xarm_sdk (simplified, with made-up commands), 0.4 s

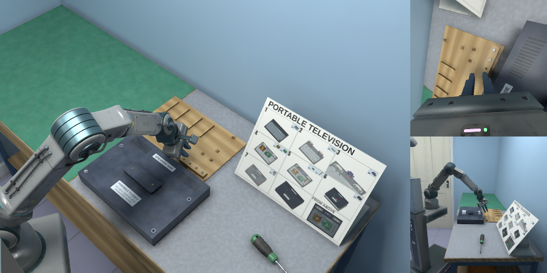R 276 -568 92, 18 -39 -90, -79 49 -37, 18. Base. Camera -691 -348 1286, 63 -19 -75, -29 -96 -1
arm.set_servo_cartesian([276.3, -567.9, 91.9, -157.7, -12.6, -127.3])
arm.set_gripper_position(137)
base.move(0.0, 0.0, 0.0)

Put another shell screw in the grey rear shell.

arm.set_servo_cartesian([248.7, -603.8, 65.8, -177.5, -3.3, -108.0])
